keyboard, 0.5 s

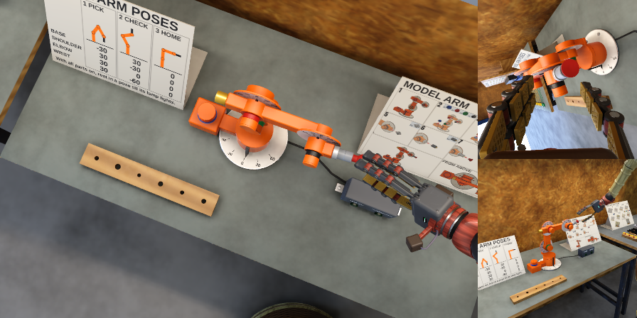R 277 1039 148, -65 51 56, 30 85 -42, 64. Base. Camera 1417, 0 99 17, 100 0 0

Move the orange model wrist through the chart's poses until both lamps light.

> a20 r15 s9 k8 e13 l14
